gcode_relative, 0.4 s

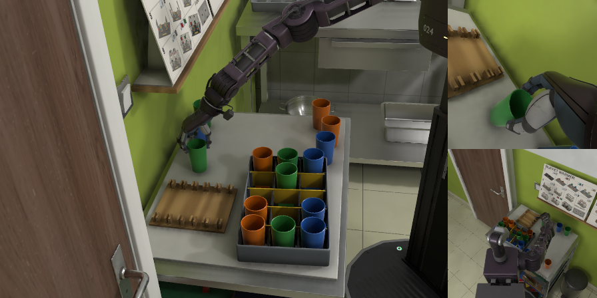R 669 -287 90, 0 0 -100, 96 -27 0, 47, tips 13 9 104, 20 68 105, 5 68 105, -8 34 53, -17 33 48. Base. Camera 1060 858 934, -31 -75 -58, -90 43 -7

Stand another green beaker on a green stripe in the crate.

G91 G1 X-0.2 Y1.6 Z8.2 A0.0 B0.0 C0.0 S32.2
M100 (index) 0.3 -1.1 0.0
M100 (middle) 0.5 -1.1 -0.1
M100 (ring) 0.1 -0.1 -2.6
M100 (little) -0.5 0.0 -2.2
